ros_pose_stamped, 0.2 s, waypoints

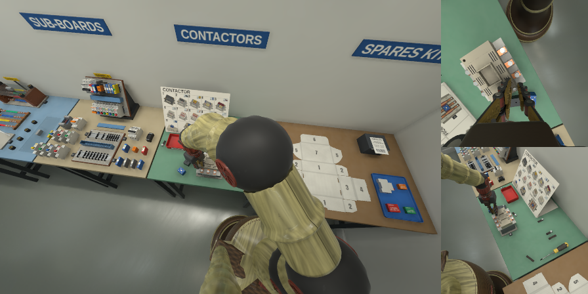R 274 469 131, 0 0 -100, -98 18 0, 15. Camera 33 225 933, 43 20 -88, 43 -90 0
pose: {position: {x: 0.2736, y: 0.4686, z: 0.1315}, orientation: {x: -0.641, y: 0.767, z: -0.002, w: 0.000}}
gripper: {position: 0.0148}

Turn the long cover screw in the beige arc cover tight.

pose: {position: {x: 0.2750, y: 0.4713, z: 0.1446}, orientation: {x: -0.664, y: 0.747, z: -0.002, w: -0.001}}
